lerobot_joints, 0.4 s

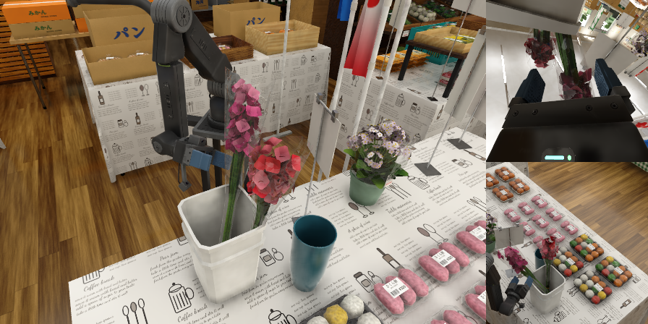R joints 16 35 142 -89 -92 -28, 340 94 286, 29 96 4, -82 26 -52, 86. Camera 909 326 736, -77 -22 -59, -28 96 0
{"j1.pos": 15.6, "j2.pos": 35.2, "j3.pos": 142.2, "j4.pos": -88.9, "j5.pos": -92.0, "j6.pos": -28.4, "grip.pos": 91}

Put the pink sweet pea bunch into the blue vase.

{"j1.pos": 13.8, "j2.pos": 35.0, "j3.pos": 142.3, "j4.pos": -87.1, "j5.pos": -91.7, "j6.pos": -28.4, "grip.pos": 91}
